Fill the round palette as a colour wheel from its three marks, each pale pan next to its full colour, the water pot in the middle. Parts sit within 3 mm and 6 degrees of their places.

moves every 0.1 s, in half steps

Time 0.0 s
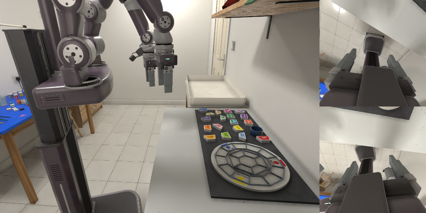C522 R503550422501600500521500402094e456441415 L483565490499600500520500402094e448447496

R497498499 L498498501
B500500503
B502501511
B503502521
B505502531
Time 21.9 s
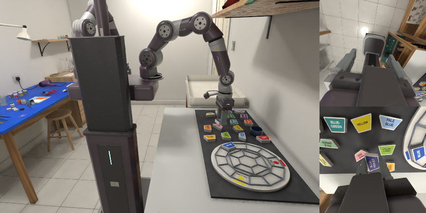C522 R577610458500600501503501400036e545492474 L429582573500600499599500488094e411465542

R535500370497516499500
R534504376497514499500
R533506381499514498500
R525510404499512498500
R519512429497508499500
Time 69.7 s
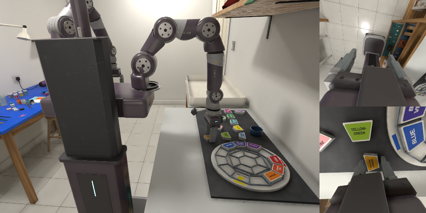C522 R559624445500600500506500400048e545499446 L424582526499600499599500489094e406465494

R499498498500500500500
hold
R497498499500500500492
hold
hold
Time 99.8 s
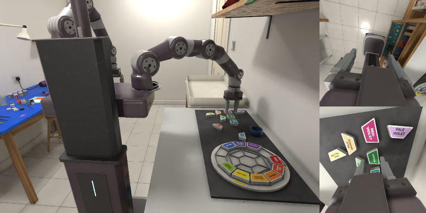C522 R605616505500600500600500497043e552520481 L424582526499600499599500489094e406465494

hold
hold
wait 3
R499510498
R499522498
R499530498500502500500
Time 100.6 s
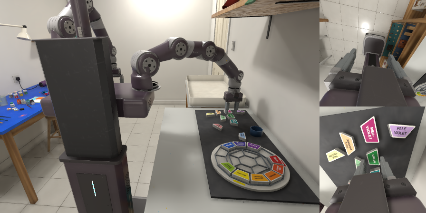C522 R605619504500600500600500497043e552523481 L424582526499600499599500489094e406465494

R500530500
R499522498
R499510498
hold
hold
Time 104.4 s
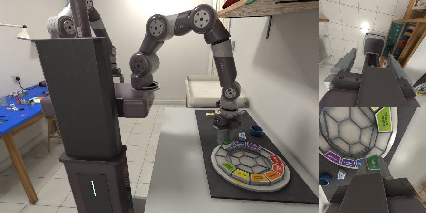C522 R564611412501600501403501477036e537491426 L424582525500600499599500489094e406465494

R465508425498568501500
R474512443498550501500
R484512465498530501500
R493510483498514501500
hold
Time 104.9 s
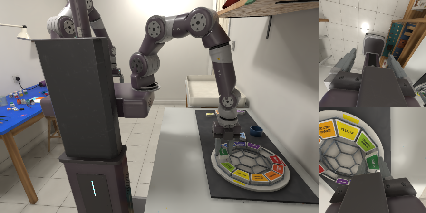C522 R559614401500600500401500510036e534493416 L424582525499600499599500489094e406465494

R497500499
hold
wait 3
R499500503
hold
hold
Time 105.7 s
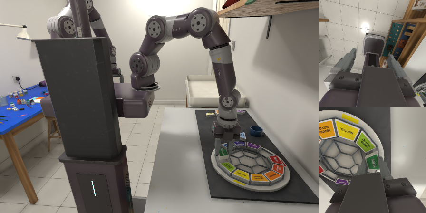C522 R559614401500600500400500510036e534494416 L424582525499600499599500489094e406465494

hold
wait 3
R497508502500502500500e509504495 Le499500498
R495518503
R497522502499502498500
R498520501
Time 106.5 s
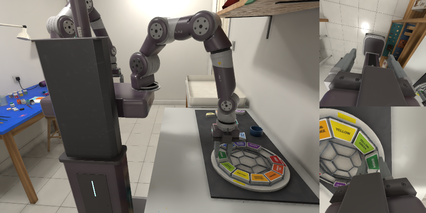C522 R559618402500600500401500511036e536496415 L424582525500600499599500489094e406465494

R498516501
R498510501
R498506501
R498502501500500500510
hold
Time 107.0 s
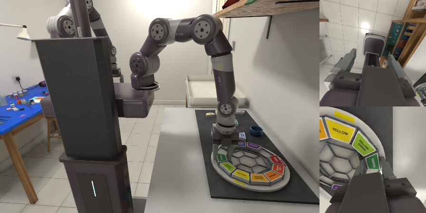C522 R559621402500600500401500511046e537499415 L424582525499600499599500489094e406465494

hold
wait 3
R497488499
R498476501
R500466504
R505462513
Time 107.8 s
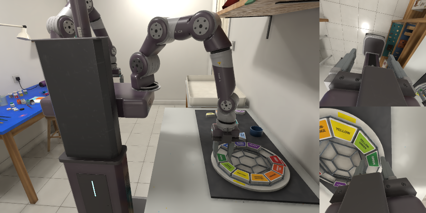C522 R559617402500600500401500511046e536495416 L424582525499600499599500489094e406465494

R518466538
R533474569501502502503
R548484595
R558492612500502500500
R563496623502502499500
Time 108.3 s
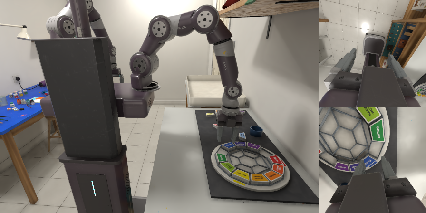C522 R570611422500600499401500513049e541491431 L424582525499600499599500489094e406465494

R563498623502502499500
R563498623502504499500
R564500625
R563500623502502499500
R563500623502502499500
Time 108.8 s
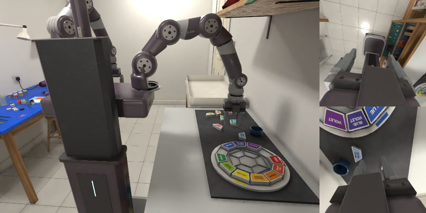C522 R588611456499600499401499516049e548496454 L424582526499600499599500489094e406465494

R561504620502502499500
R557508610502502499500
R546514591503502498500
R534518566502502496500
R520518539
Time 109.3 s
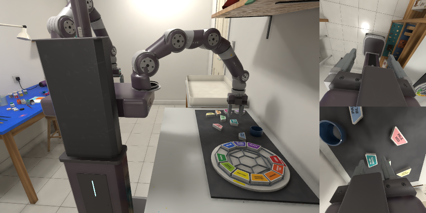C522 R602614483500600499402500518049e552509469 L424582526499600499599500488094e406465494

R508514518
R501508506502500499500
hold
R499500498
hold
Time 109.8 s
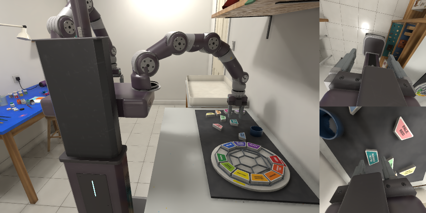C522 R603616486500600500402500518049e553513471 L424582526499600499599500489094e406465494

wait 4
R498496497
hold
hold
hold
R496508498
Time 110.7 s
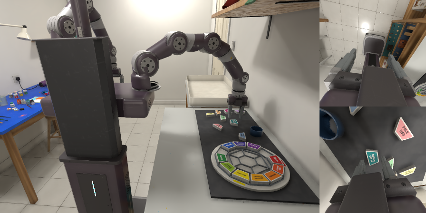C522 R603616485500600500402500518049e553513471 L424582526499600499599500489094e406465494

R496520498
R496528498
R497530499
R499520498
R497510499
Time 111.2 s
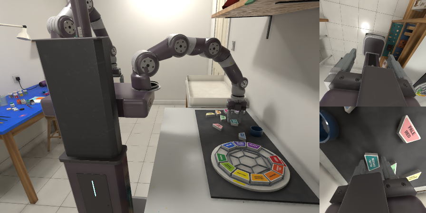C522 R603623485500600500402500518049e554518471 L424582526499600499599500489094e406465494

hold
hold
R499496498500500500482
hold
hold
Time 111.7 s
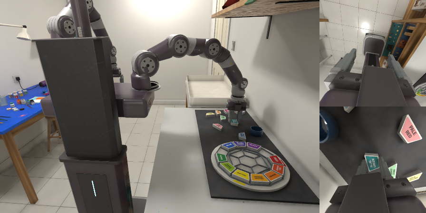C522 R603624485500600500402500518036e554519471 L424582526499600499599500489094e406465494

hold
R496498498500500500492
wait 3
R499484498
R499468498
R495456496500498500500
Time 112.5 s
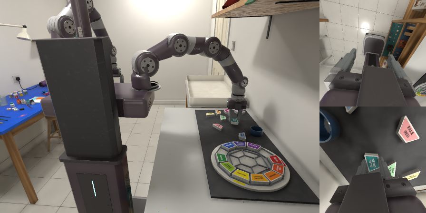C522 R603621485500600500402500518036e554516471 L424582526499600499599500489094e406465494

R491452489500490500490
R483456471500470500500
R472466449501448502500
R460478428501426502500
R452486414500410500500
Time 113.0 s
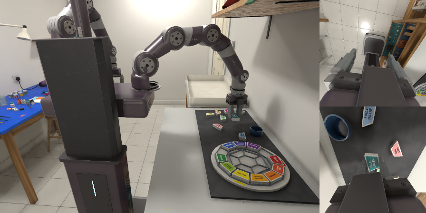C522 R597611475500600500402500479036e551503464 L424582526499600499599500489094e406465494

R449492409500404500500
R446496409499404503500
R446498409498402501500
R448498408500402500500
R449498409500402500500
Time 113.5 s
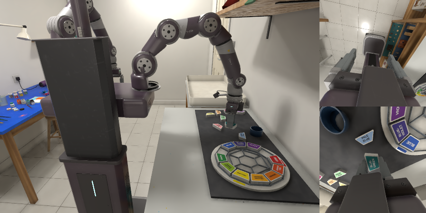C522 R585610453500600500450501414036e546494449 L424582526499600499599500489094e406465494

R449498409498402501500
R449498409498402501500
R449500409500404500500
R450502411500406500500
R454504418498412501500
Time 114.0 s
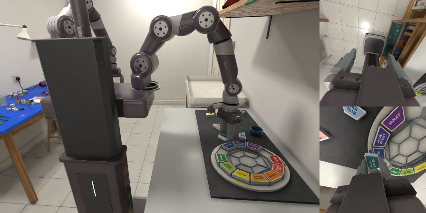C522 R570611426500600501547501412036e541491433 L424582526499600499599500489094e406465494

R462508434498428501500
R472512452497446499500
R482512469497466499500
R492510486500486500500
R497506495500496500500
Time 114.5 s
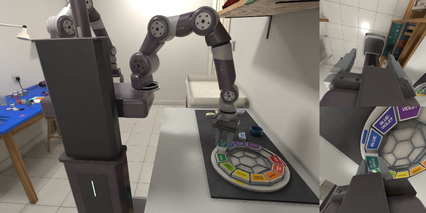C522 R563614414500600500580500440036e538492425 L424582525499600499599500489094e406465494

hold
hold
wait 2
R498498501
R499498503
hold
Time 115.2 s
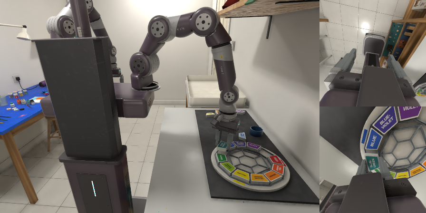C522 R563614414500600500580500441036e538493425 L424582525499600499599500489094e406465494

hold
hold
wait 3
R498508501
R498520501500498500500
R498524501
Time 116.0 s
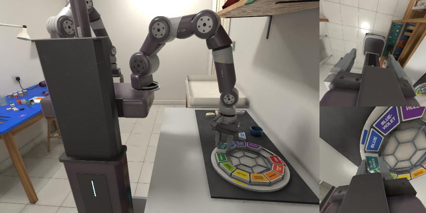C522 R563616414500600500581500441036e540495424 L424582526500600499599500489094e406465494

R500522500
R500516500
R498510501
R498506501
R498502501500500500510
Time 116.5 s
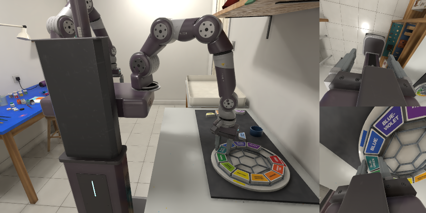C522 R564621414500600500581500441036e541498424 L424582525500600499599500489094e406465494

hold
hold
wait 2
R497498499
hold
hold
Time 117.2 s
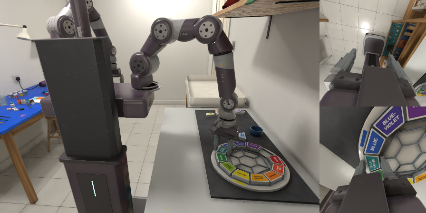C522 R564621414500600500581500441046e541499424 L424582525500600499599500489094e406465494

R500486500
R498474501
R500466504
R504462514502498499500
R516464539502490499500
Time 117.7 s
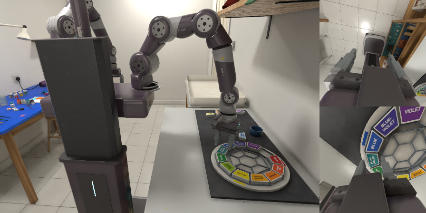C522 R564615415500600500581500442046e539493426 L424582525499600499599500489094e406465494

R528472567500484500503
R541484594500478500500
R551490614500474500500
R555496625500472500500
R554500624502472499500
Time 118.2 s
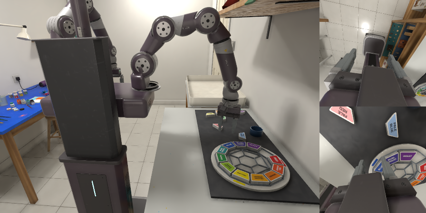C522 R576610442500600499592500460049e544492445 L424582526499600499599500488094e406465494

R555498625502472499500
R554498624503472501500
R555500625503472501500
R557500624503472498500
R553502618503474498500
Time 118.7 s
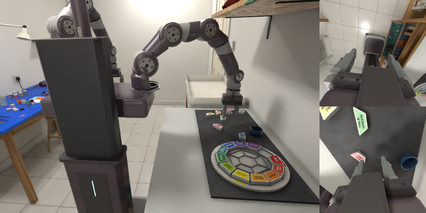C522 R590610473499600499599501483049e548500466 L424582526499600499599500489094e406465494

R549506611502474499500
R539510591502478499500
R529512569503484498500
R516510539503492498500
R507508517502496499500
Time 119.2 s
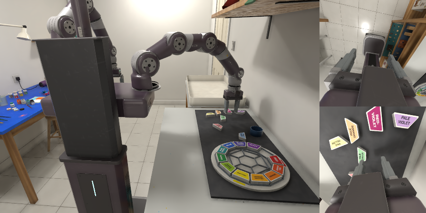C522 R602613498500600500600500503049e551513478 L424582526499600499599500489094e406465494

R503504505
R500502500
hold
hold
hold
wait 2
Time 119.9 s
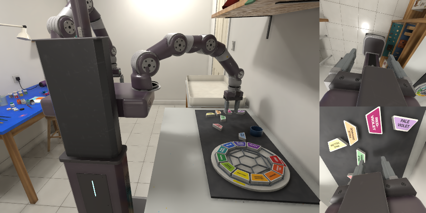C522 R602614499500600500600500504049e551515478 L424582526499600499599500489094e406465494

R498496497
hold
R496498498
R496498498
hold
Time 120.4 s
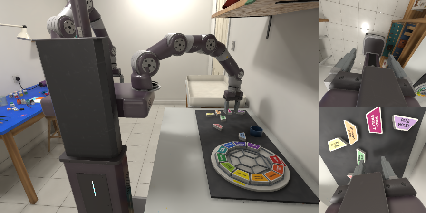C522 R602614499500600500600500504049e551514478 L424582526499600499599500489094e406465494

B501500500
B509499500
B523498500
B537497500
B544497500
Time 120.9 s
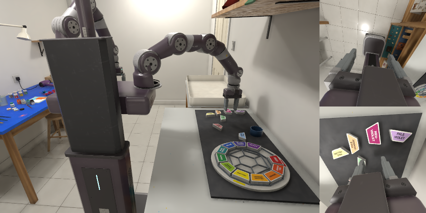C522 R604614510500600501600500504049e553514487 L426582536500600500599500488094e408465503

B544497501
B536498501
B522499500
hold
hold
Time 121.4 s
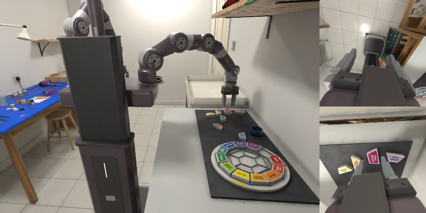C522 R607614524500600500600500504049e556514502 L428583551499600499599500489094e410465518

hold
hold
hold
hold
hold
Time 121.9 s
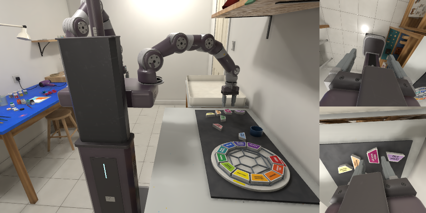C522 R607614524500600500600500504049e556514502 L428582550499600499599500489094e411465518

hold
R500510496
R502528499
R501540502
R498540501
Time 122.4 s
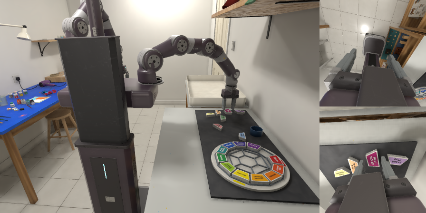C522 R607621524500600500600500504049e557520503 L428582550499600499599500489094e411465518

R497526499
R498512497
hold
hold
R497498499500500500482
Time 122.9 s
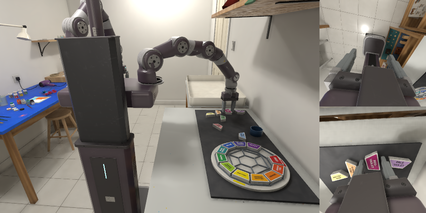C522 R607624523500600500600500504049e557523503 L428582550499600499599500489094e411465518

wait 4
R499496498500500500492
hold
hold
R497498499
hold
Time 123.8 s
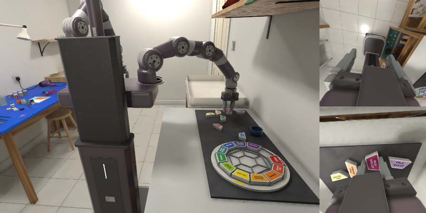C522 R607624524500600500600500504036e557523503 L428582550499600499599500489094e411465518

hold
hold
R497496499
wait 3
R497484499501500497500
R499468498
R499454494
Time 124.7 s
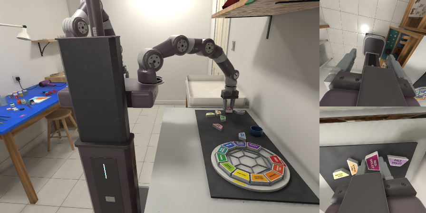C522 R607621524501600500600499504036e556520503 L428582550499600499599500489094e411465518

R497450483500498500490
R499456459500496500500
R501464430500494500500
R498478402499490503500
R498486381499488503500
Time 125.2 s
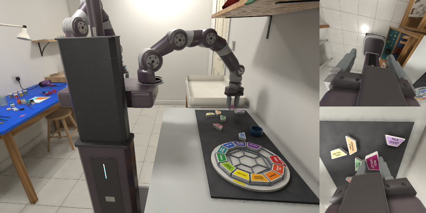C522 R607611506500600501599500510036e556508494 L428582550499600499599500489094e411465518

R500494373500488500500
R499496371499488498500
R499498371497488499500
R500498373498490501500
R500498370500488500500
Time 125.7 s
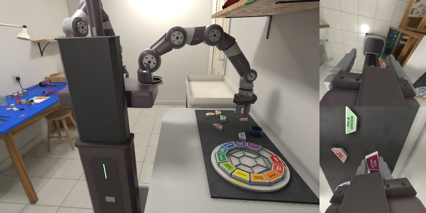C522 R607610471500600501598500521036e557505474 L428582550500600499599500489094e411465518

R501498372499488498500
R501498372497488499500
R500498373498488501500
R501498372500488500500
R501500372499488498500
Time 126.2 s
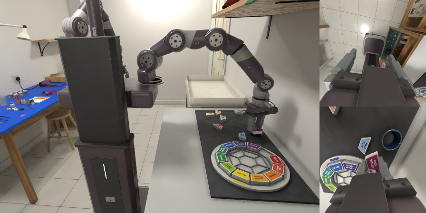C522 R608610436500600502595499532036e557508453 L428582550500600499599500489094e411465518

R500502377497488499500
R501506386497490499500 L498500501
R501510407499492498500
R499512431499494498500
R499512459497496499500
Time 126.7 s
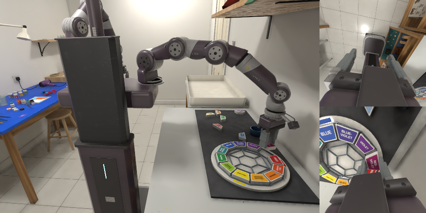C522 R608613411500600501592499539036e555519438 L428582550500600499599500489094e411465518

R499510482
R499504494
hold
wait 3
R499498503
R500498504
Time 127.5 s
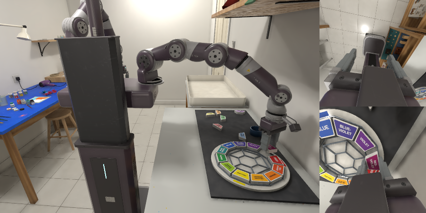C522 R608614409500600500592500540036e555522437 L428582550499600499599500489094e411465518

hold
hold
hold
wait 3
R496508500500498500500
R494518501
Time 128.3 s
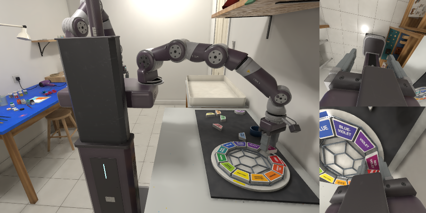C522 R608616409500600500591500541036e555523437 L428582550499600499599500489094e411465518

R495522503
R497522502500500500500
R498518501
R498512501
R498504501
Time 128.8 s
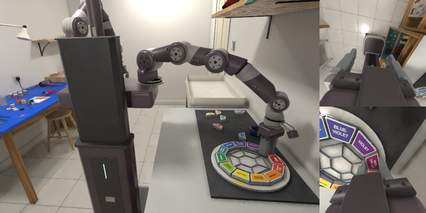C522 R608621409500600500591500541036e555527437 L428582550499600499599500489094e411465518

R497502502500500500510
hold
hold
hold
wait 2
R497486499
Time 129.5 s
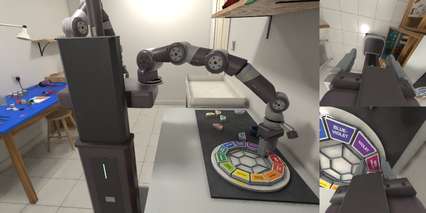C522 R608621409500600500591500541046e555528437 L428582550499600499599500489094e411465518

R498472501
R496464505
R492460514500500500497
R482464536
R469470562500498500500
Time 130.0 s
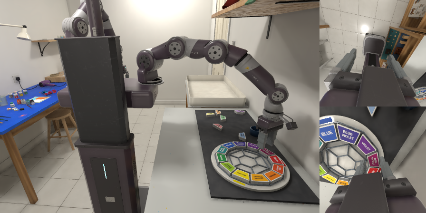C522 R607614411500600500591500541043e554517439 L428582550499600499599500489094e411465518

R456480588
R449488606
R446492613501498502500
R444496614501496502500
R442498615
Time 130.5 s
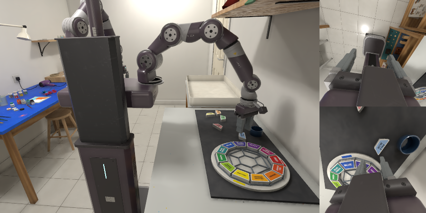C522 R593610441501600500590500543043e551499454 L428582550499600499599501489094e411465518

R444500614501498502500
R446502610
R449506604501498502500
R459514584
R468518560
